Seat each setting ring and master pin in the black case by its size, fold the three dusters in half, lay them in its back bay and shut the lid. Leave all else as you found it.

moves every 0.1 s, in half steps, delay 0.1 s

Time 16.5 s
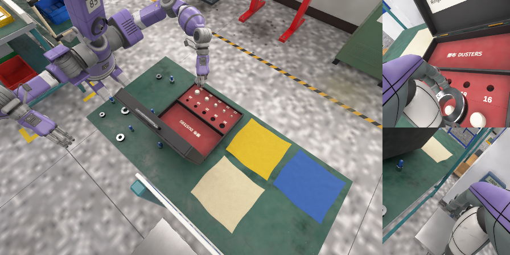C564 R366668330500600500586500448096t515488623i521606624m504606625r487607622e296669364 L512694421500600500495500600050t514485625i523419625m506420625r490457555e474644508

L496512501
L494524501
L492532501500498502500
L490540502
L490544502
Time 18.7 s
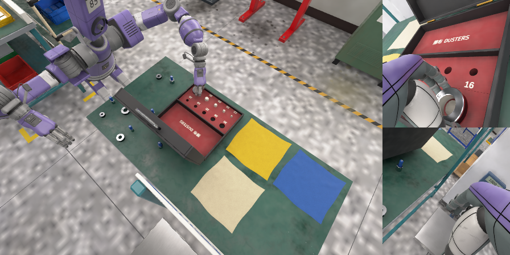C564 R366668330500600500586500448096t515488623i521606624m504606625r487607622e296669364 L509715421500600500495500600050t515485624i524419626m506419626r490457555e476651509

L500506500
L500506500
L498506500
L500506500
L500506500
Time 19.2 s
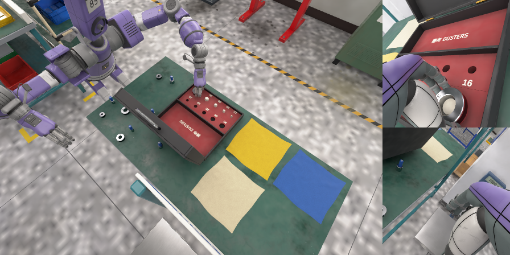C564 R366668330500600500586500448096t515488623i521606624m504606625r487607622e296669364 L509717421500600500495500600051t515485624i524419626m506419626r490457555e477652509

L500506500
L500506500
L500506500
L500498500
hold
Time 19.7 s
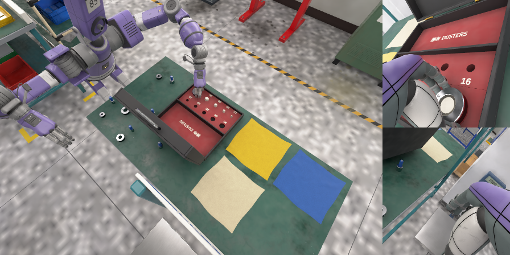C564 R366668330500600500586500448096t515488623i521606624m504606625r487607622e296669365 L509718421500600500495500600051t515485624i524419625m506420625r490457555e477652509

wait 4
Lt501481497m501509498
L498500500t501491499i499505500m500505499
Lt500501500i500499500m499500500
Lm499499500
Lt500501500i500498500m500498500
Lt500501500i500498500m500498500
Lt500503500i500497500m500497500
Lt500509500i500492500m500492500r500502504
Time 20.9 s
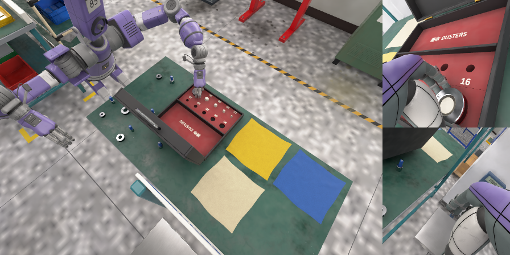C564 R366668330500600500586500448096t515488623i521606624m504606625r487607622e296669364 L509718421500600500495500600057t515488624i524416626m506417625r490457555e477652509

Lt500508500i500495500m501494500r500501505
Lr500500507
Lr500501506
Lr500501505
Lr500502503
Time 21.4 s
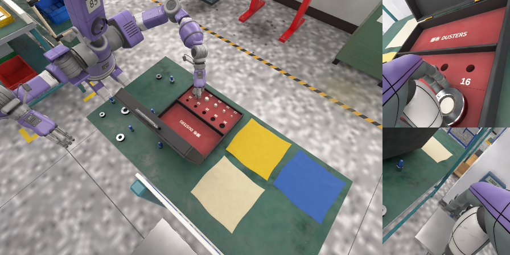C564 R366668330500600500586500448096t515488623i521606624m504606625r487607622e296669364 L509718421500600500495500600070t514496624i524411626m507411625r490459563e477652509

L500492500r500501502
L500478500
L500460500
L500448500
L496440503
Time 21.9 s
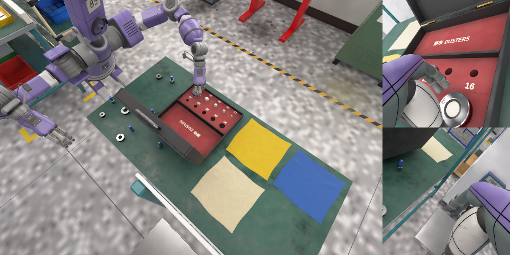C564 R366668330500600500586500448096t515488623i521606624m504606625r487607622e296669364 L509712421500600500495500600070t514496624i524411626m507411625r490460566e476651509

L492432510
L485430517
L479434522
L478440524
L481450520
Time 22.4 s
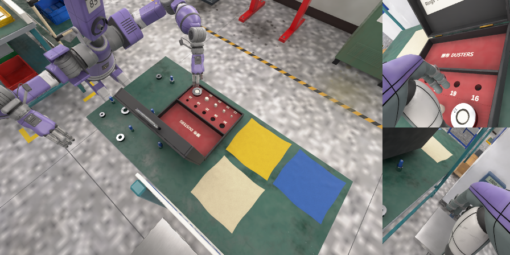C564 R366668330500600500586500448096t515488623i521606624m504606625r487607622e296669364 L505694425501600500495500600070t514496624i524411626m507411625r490460566e473644514

L485460517
L488472512
L493484507
hold
L500500500
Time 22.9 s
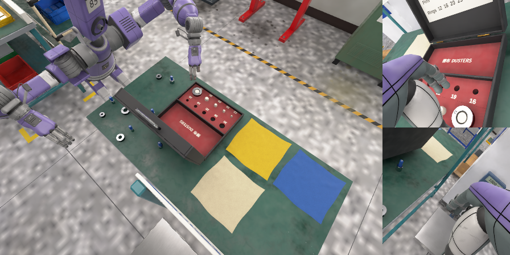C564 R366668330500600500586500448096t515488623i521606624m504606625r487607622e296669364 L502686429500600500495500600070t514496624i524411626m507411625r490460566e470641519

L500500500
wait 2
L503498506500498500500
L506494513500496500500
L510492521500494500500e492492514
L513490528500492498500e489490520
L514488536500490498500e489494528
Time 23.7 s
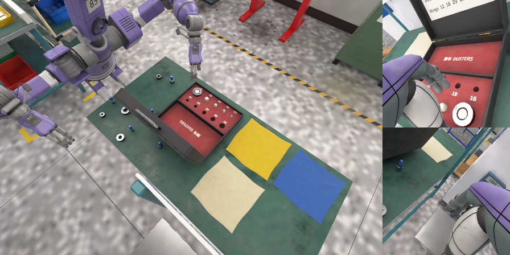C564 R366668330500600500586500448096t515488623i521606624m504606625r487607622e296669364 L503685431500600500492500600070t514496624i524411626m507411625r490460566e469640521

L516486544500490498500e488498535
L517484552500488498500e484500539
L516486556498486500500e481502544
L515486562496484503500e480504548
L513488565496484503500e478508550
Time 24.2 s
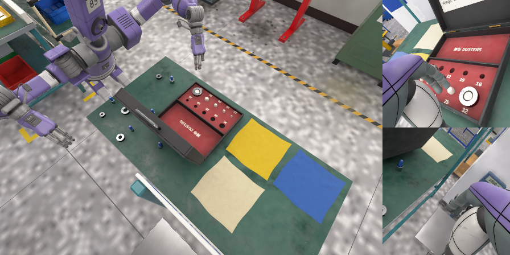C564 R366668330500600500586500448096t515488623i521606624m504606625r487607622e296669364 L507681444502600499481502598070t514496624i524411626m507411625r490460566e465639531

L512492567496484503500e479514552
L507498566495484505500e479524554
L503502562493484507500e479528552
L496508558492486510500e478534550
L492512550490488510500e482542548
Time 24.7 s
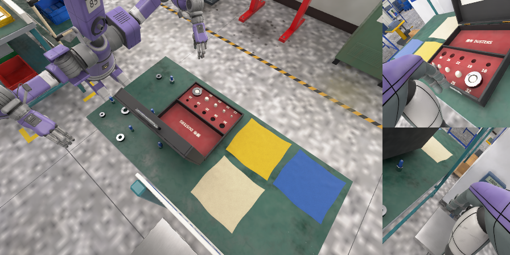C564 R366668330500600500586500448096t515488623i521606624m504606625r487607622e296669365 L510680461498600493466506594070t514496624i524411626m507411625r490460566e460645545

L486518539488490512500e485548543
L482522527488492512500e490550534
L478524514488496514500e495558527
L471524499488500514500e503560516
L467524485488504514500e506560509
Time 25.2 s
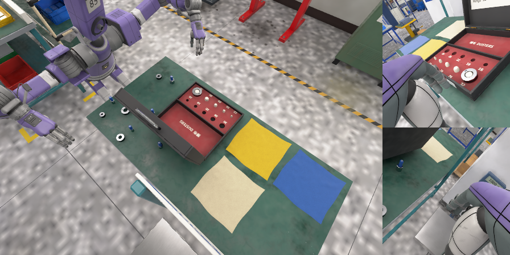C564 R366668330500600500586500448096t515488623i521606624m504606625r487607622e296669365 L504685470487597480457513589070t514496624i524411626m507411625r490460566e456662557

L461522472488508512500e512562500
L457518461490512512500e516562489
Re500498500 L450512448490516510500e525558477
L447508442491518508500e529548471
L440500435493520505500e530540464
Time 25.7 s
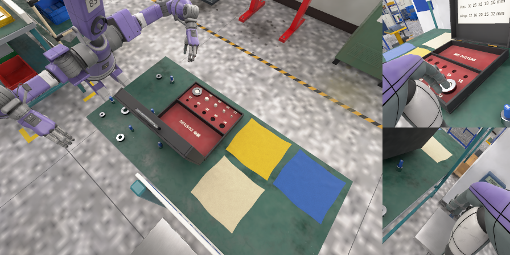C564 R366668330500600500586500448096t515488623i521606624m504606625r487607622e295669365 L493690461475593472464518591070t514496624i524411626m507411625r490460566e460675555

L433492432494524503500e536532451
L431488433498526498500e536520449
L432486435499524496500e535510445
L429484439501524494500e533502444
L428482446503524491500e531492444
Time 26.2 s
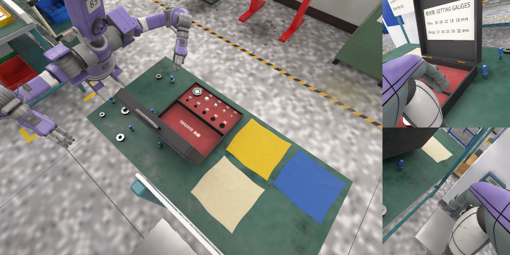C564 R366668330500600500586500448096t515488623i521606624m504606625r487607622e296670364 L476688443468592475484520597070t514496624i524411626m507411625r490460566e469683542

L429484453504524489500e527482447
L432486459504522487500e523476447
L437486466505520485500e520472450
L438490472507518483500e516464453
L443492475507516483500e513462455
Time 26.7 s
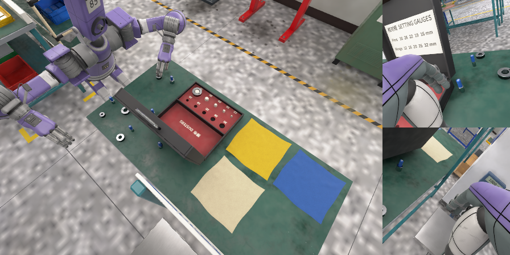C564 R366668330500600500586500448096t515488623i521606624m504606625r487607622e296670364 L457684431475596486507516598070t514496624i524411626m507411625r490460566e477678527

L452494482507514484500e509466460
L457496487507512483500e506464466
L464498490505510485500e503466469
L468498493505510485500e504470475
L477500496506508487500e499470480
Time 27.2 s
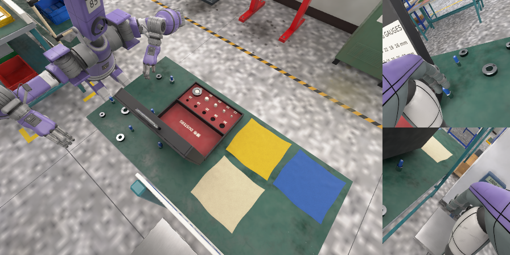C564 R366668330500600500586500448096t515488623i521606624m504606625r487607622e296669364 L444683427490599495522507597070t514496624i524411626m507411625r490460566e479667516

L481500497504506489500e497472484
L485502496503504491500e498480486
L489500498503502493500e498484490
L494500499
hold
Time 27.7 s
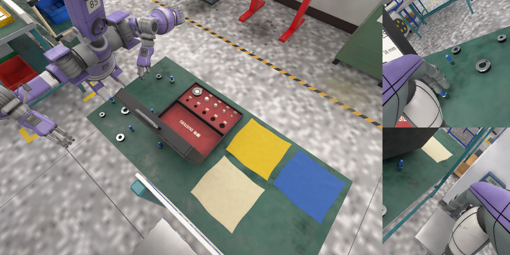C564 R366668330500600500586500448096t515488623i521606624m504606625r487607622e296670364 L440683426500600500527500596070t514496624i524411626m507411625r490460566e479661512

hold
L490504490
L476510478
L464516466
L454520455
